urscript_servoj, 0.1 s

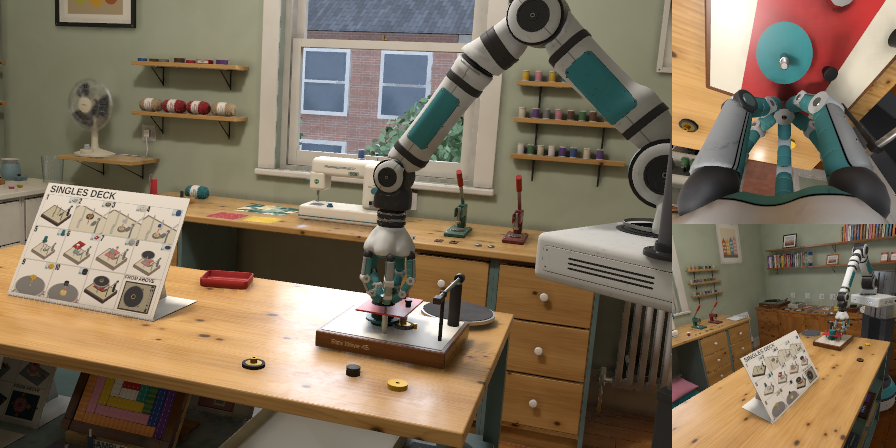R joints -24 37 108 0 34 -153, 525 206 122, 0 0 -100, -100 7 0, 21, tips 0 -19 146, 17 -6 146, 11 15 146, -10 15 146, -17 -6 146. Torso joints 781. Base. Camera -570 1277 538, 75 -63 -17, -64 -77 5
servoj([-0.4149, 0.6488, 1.8914, 0.0047, 0.5972, -2.6639])
rq_move(221)
set_thumb([0.000, -0.019, 0.146])
set_index([0.017, -0.006, 0.146])
set_middle([0.011, 0.015, 0.146])
set_ring([-0.010, 0.015, 0.146])
set_little([-0.017, -0.006, 0.146])
set_torso([0.781])
set_base([0.000, 0.000, 0.0000])

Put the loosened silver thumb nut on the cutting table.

servoj([-0.4361, 0.6152, 1.8813, 0.0041, 0.6426, -2.6421])
rq_move(245)
set_thumb([0.000, -0.007, 0.140])
set_index([0.001, 0.000, 0.137])
set_middle([0.001, 0.001, 0.137])
set_ring([0.000, 0.000, 0.136])
set_little([0.000, 0.000, 0.136])
set_base([0.000, 0.000, -0.0001])
